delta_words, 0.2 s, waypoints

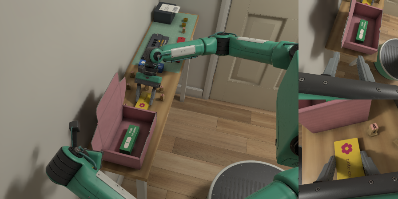R -21 956 871, -20 77 -61, -95 1 32, 55. L -175 770 478, 11 76 64, 99 0 -17, 40. Base. Camera 975, 0 74 68, 100 0 0

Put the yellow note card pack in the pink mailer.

R right 1 down 1 tipaway 0 close 4 L right 0 B500500500
